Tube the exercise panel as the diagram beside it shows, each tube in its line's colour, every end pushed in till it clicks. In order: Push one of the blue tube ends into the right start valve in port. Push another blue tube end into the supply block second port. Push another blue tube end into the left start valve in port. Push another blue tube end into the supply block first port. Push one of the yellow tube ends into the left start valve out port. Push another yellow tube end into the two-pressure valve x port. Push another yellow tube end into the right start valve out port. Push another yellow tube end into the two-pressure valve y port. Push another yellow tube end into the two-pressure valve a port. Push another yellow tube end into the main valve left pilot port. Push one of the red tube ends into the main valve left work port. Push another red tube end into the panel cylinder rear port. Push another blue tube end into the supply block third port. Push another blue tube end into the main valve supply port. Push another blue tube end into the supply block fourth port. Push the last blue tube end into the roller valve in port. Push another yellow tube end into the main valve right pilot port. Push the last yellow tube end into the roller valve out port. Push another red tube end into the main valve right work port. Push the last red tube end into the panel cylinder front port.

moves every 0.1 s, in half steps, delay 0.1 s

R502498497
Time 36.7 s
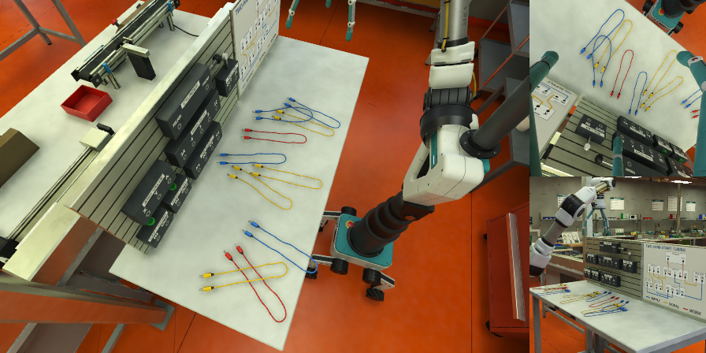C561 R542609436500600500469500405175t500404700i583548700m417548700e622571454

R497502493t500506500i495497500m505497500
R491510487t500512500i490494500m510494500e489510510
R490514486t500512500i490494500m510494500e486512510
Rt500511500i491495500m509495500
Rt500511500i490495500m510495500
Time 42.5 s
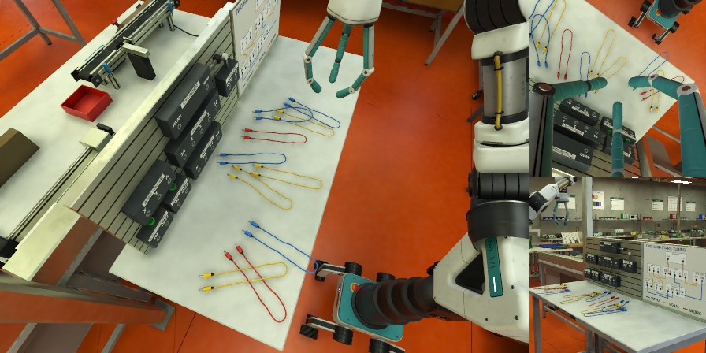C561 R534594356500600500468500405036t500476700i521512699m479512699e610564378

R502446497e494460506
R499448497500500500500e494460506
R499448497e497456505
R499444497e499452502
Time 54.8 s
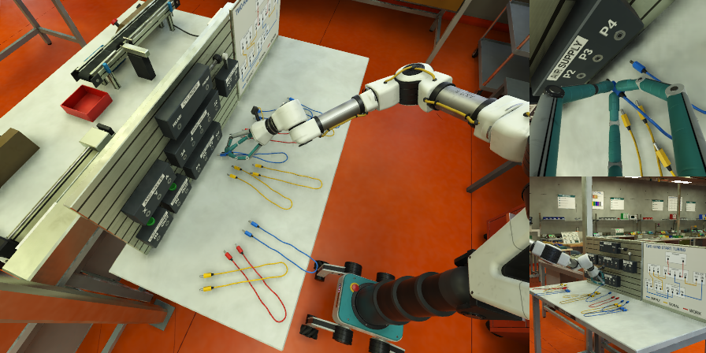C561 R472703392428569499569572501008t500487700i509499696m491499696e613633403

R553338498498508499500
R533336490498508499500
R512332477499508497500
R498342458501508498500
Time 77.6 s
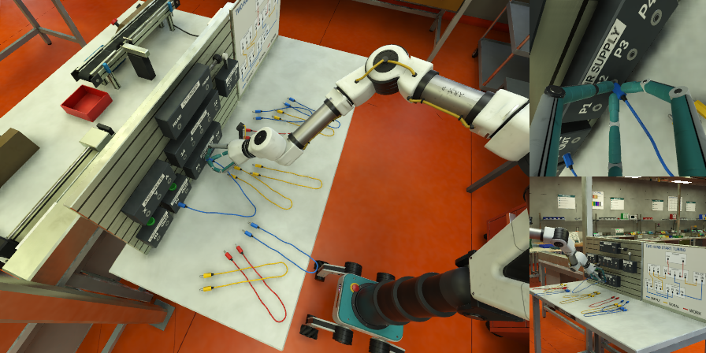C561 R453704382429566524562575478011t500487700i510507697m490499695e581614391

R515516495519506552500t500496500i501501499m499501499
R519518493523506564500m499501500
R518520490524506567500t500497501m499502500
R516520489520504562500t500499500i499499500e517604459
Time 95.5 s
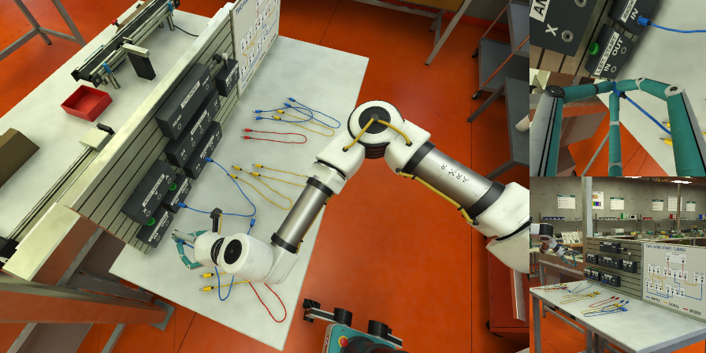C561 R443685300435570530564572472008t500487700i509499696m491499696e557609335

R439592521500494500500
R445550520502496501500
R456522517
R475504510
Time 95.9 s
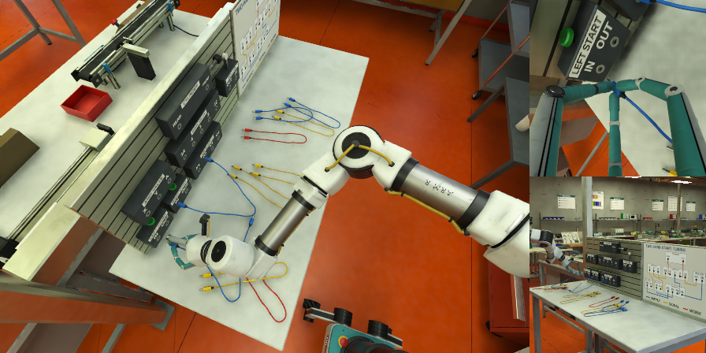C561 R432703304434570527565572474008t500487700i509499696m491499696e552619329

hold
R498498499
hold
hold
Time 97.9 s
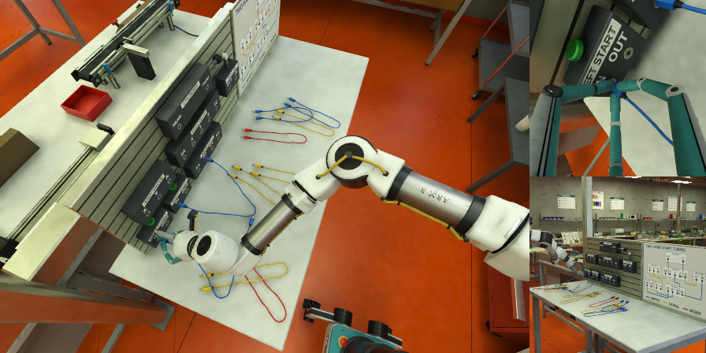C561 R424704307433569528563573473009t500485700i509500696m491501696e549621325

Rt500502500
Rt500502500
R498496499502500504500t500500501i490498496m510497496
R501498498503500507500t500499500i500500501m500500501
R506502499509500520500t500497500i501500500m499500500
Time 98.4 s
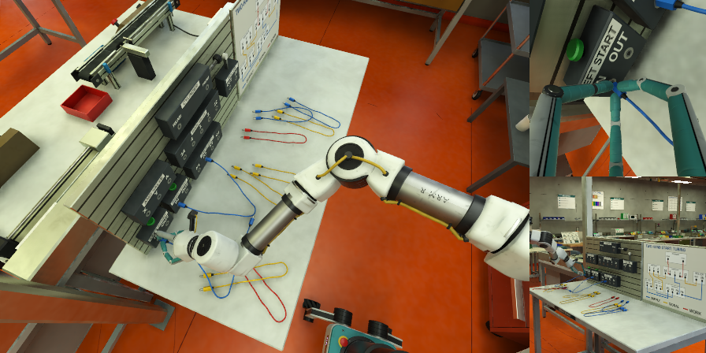C561 R424704307433568528563573474009t500486700i509501696m491501696e549621325

R508510498514498537500
R513518494521498553500e538588500
R513522494525498565500m500501500e537606486
R513524494526496567500i500501500e528604471
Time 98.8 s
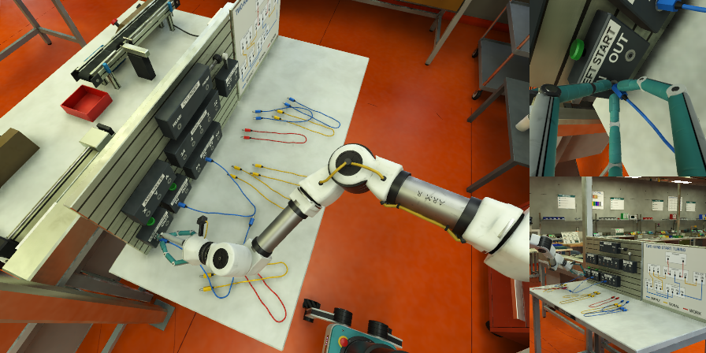C561 R424705308420550534546587481013t500483700i510500696m489500696e553629326

R512524493524496563500e520594461
R510518492518496547500i500501500
R507510493511496528500m502503500
hold
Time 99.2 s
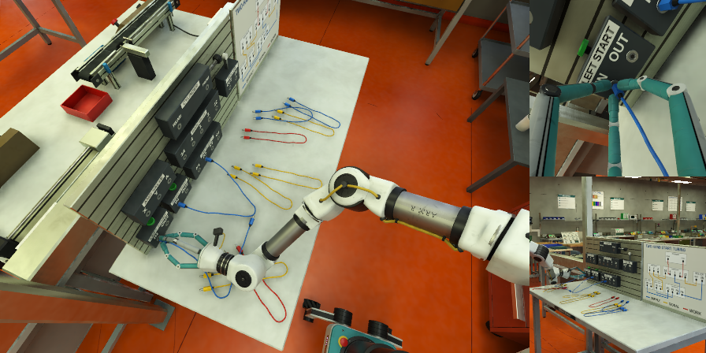C561 R425706308409517537516599494014t500483700i511500696m488500696e556644320

Rm503504500
Ri498502500
hold
hold
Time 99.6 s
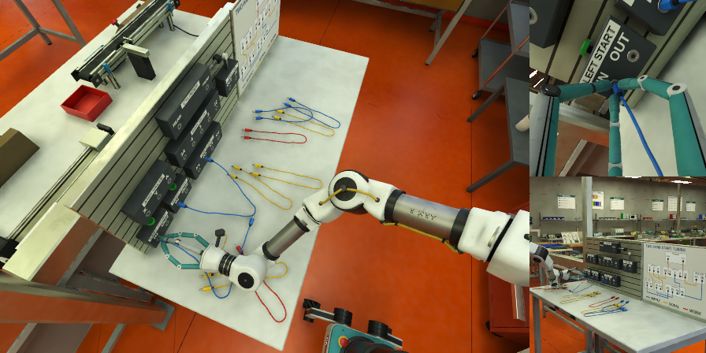C561 R425706307408514536513599495014t500483700i512500697m488501697e556646319

R502500497500502500500t500503500i501509503m498509503
Rt500505500i502508503m497507503
R502500497t500505500
Rt500501500i499499500m501499500
R499496497t500507497i489493496m510494496
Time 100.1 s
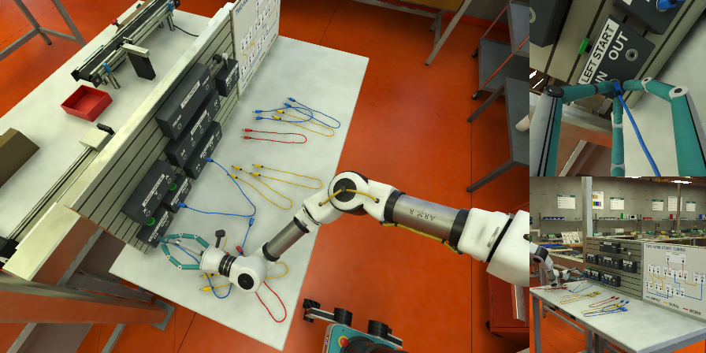C561 R425706307408514537513599495017t500487700i513508700m486508700e556647319

R496496500t500516493i479487491m521488491
R490496501t500524490i471483485m528483486
R486494503t500523490i471483485m527484486
R480494506
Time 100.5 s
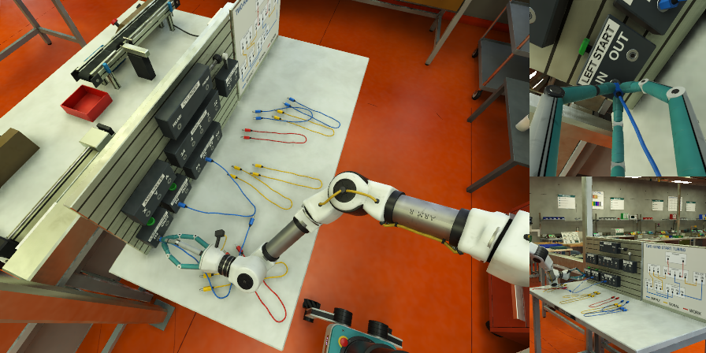C561 R424706307408514537513599495007t500491698i508505698m492505697e556647318

R475494510
R471494512t500520492m526483487
R468496513t500521492m527483487
hold
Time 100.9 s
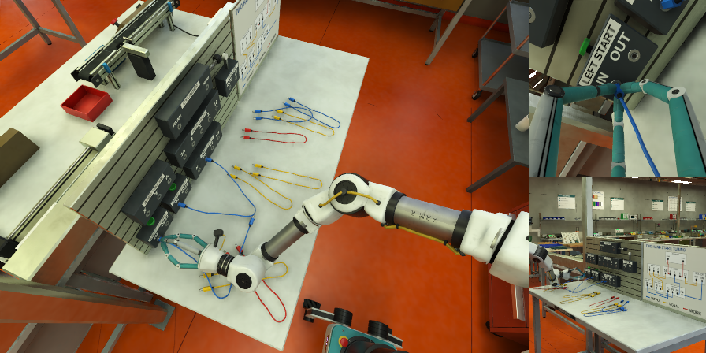C561 R423706308408514537513599495006t500492697i508506698m492506697e555647317

R479498508
R493498503
R503498499
R507500497
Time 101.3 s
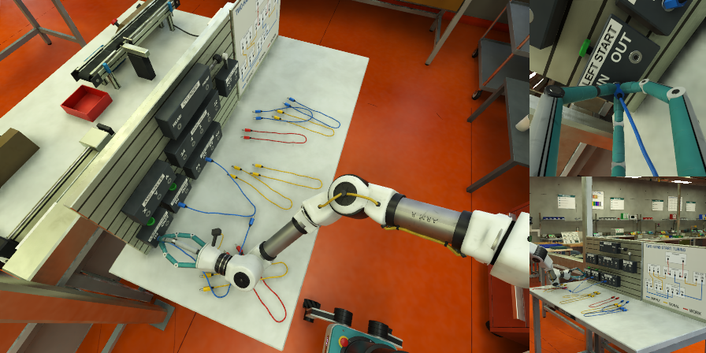C561 R422706308408514537513599495006t500492697i508506698m492506697e555647317

R509500496
hold
R508498495
hold
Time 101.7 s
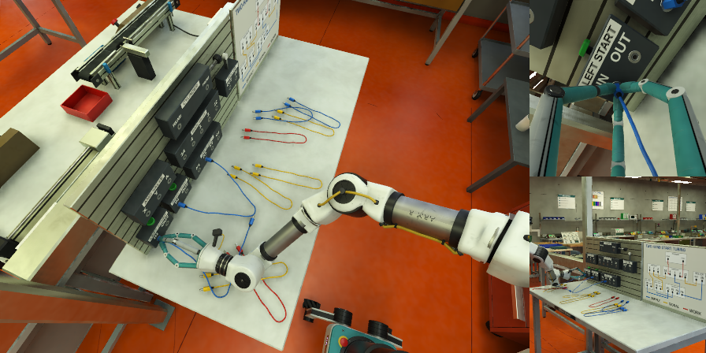C561 R423706308408514537513599495006t500491697i508505698m492506698e555647318

hold
hold
R502496497
hold
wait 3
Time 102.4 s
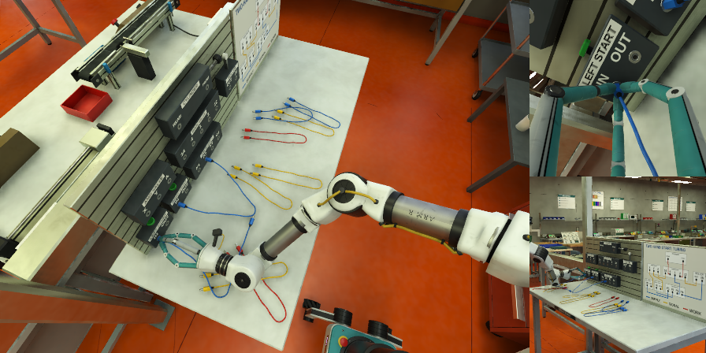C561 R423706308408514537513599495006t500491697i508505698m492506698e555647318

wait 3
Rt500515494i480488490m520488490
Rt500504499i494496498m506496498
Rt500499500i501500500m499500500
Rt500499500i501501500m499501500
R501496498t500499500i501501500m499501500
Rt500498500i501501500m498501500
Rt500493500i506503500m494503500
Rt500488501i509505500m491504501
Ri508504500m492504501
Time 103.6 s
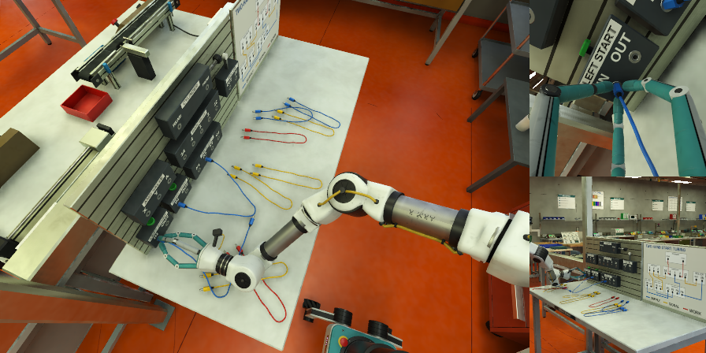C561 R423706308408514537513599495020t500484698i514508699m486509698e556647318

Rt500495501
R505496496m497501501
R517492492i501501500m498500500
R532484487t500499501m499500500
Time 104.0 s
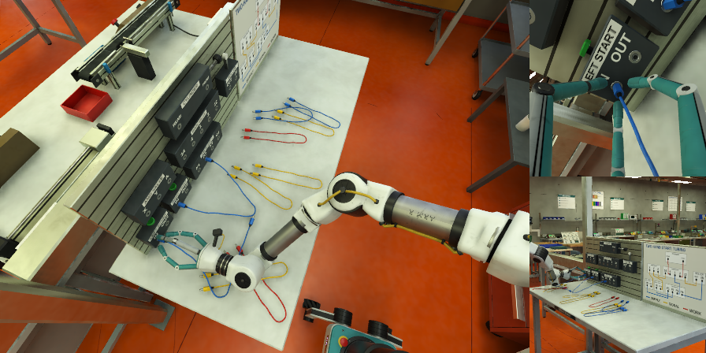C561 R423706308408514537513599495034t500476699i520512699m480512700e556647318

R553468479499500497500
R567452474496502491500
R572434472490502475500e534444569
R570422471485500457500
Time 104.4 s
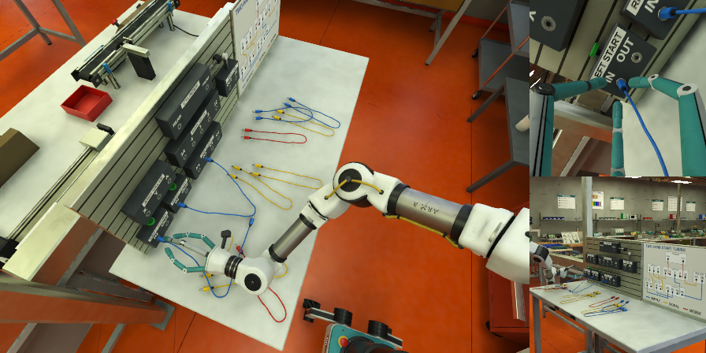C561 R432701305409518537516598493036t500475700i521512699m479512700e560645324

R562416473479500447500
R557422474478500441500
R546434477479500447500
R538444481482500453500
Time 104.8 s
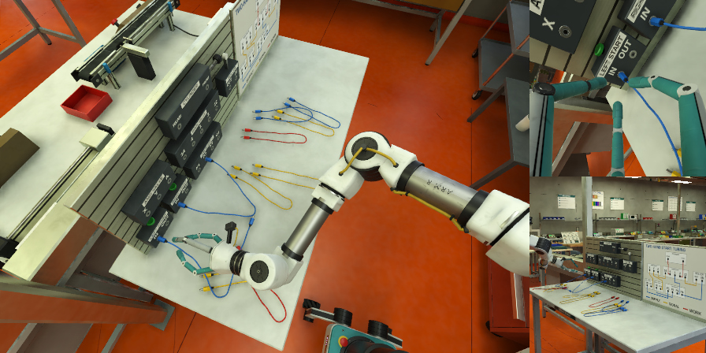C561 R443690301419548533544588482036t500475700i521512699m479512700e564630335

R530460483488500464500
R522470488491500473500
R513482491
hold
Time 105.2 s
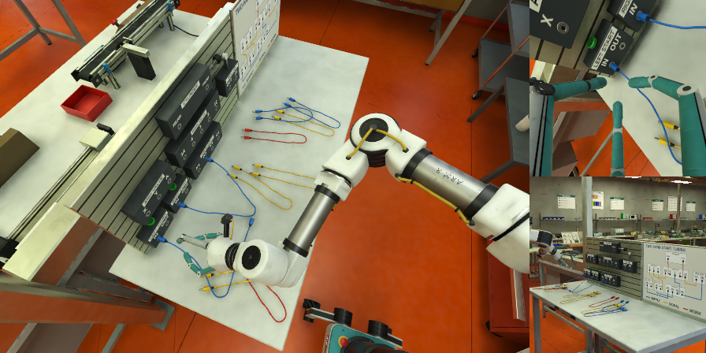C561 R448685298430565528561576476036t500475700i521512699m479512700e563619338

hold
hold
Re497488501
Re492462502
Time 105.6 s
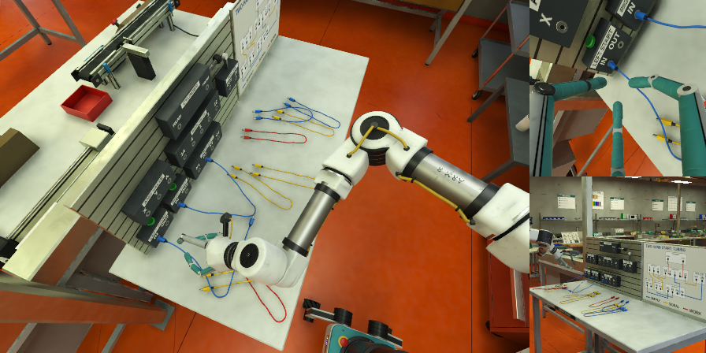C561 R448684298431567528562575475036t500475700i521512699m479512700e563618338

Re484434499
Re478420493
Re474414488
Re474408486
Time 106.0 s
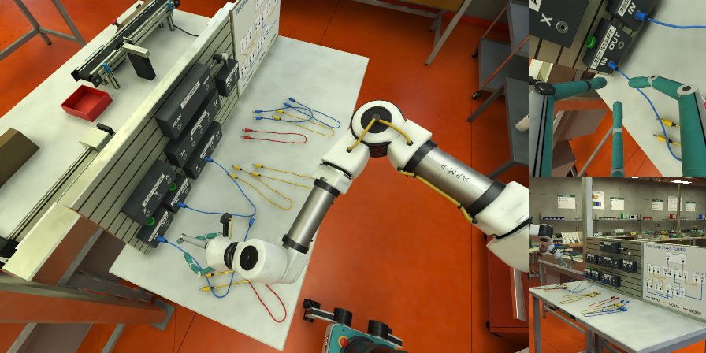C561 R448684298431566528562575475036t500475700i521512699m479512700e560609338

Re473408476
Re475406472
Re471410463
Re472414458
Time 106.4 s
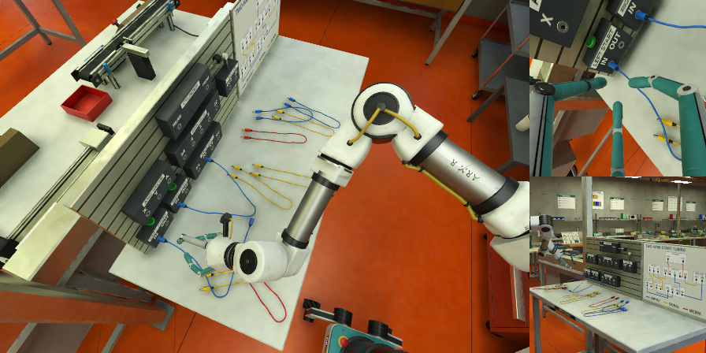C561 R448684298431566528561575475036t500475700i521512699m479512700e555594334

Re477428462
hold
hold
hold
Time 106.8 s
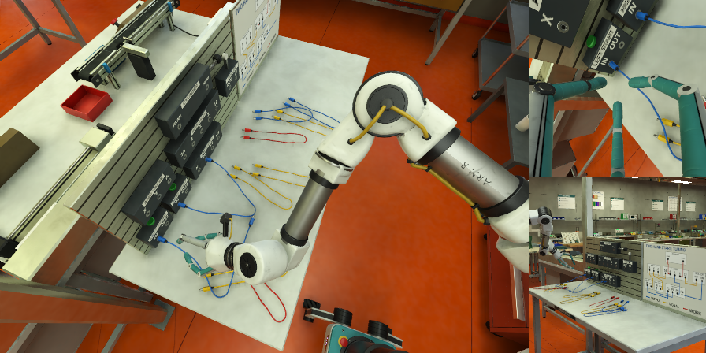C561 R448684298431566528562575475036t500475700i521512699m479512700e551581328

hold
hold
R503496499500508500500e501516506
R504496505500516500500e498530506
